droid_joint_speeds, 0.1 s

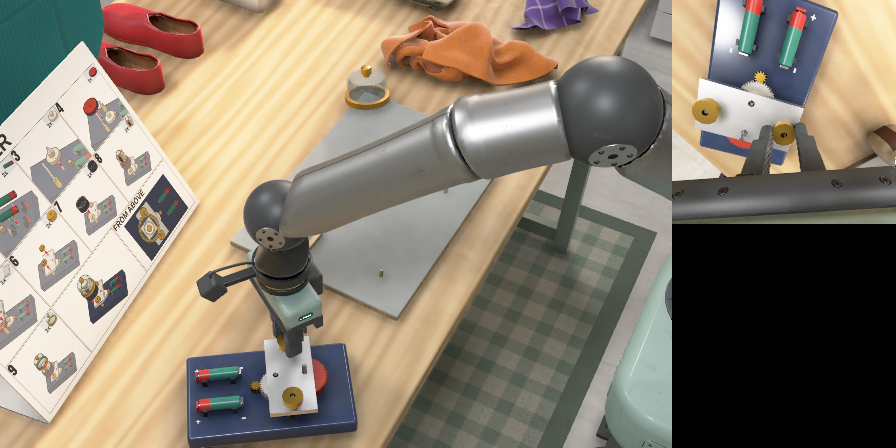R joints -53 44 -28 89 24 53 139, 518 320 74, 0 0 -100, 85 -53 0, 24. Torso joints 514. Base. Camera 121 909 1027, 33 -60 -73, -87 -49 0

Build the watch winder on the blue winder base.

[0.00, 0.00, 0.00, 0.00, 0.00, 0.00, 0.00, 1.00, 0.000, 0.000, 0.000, 0.00]
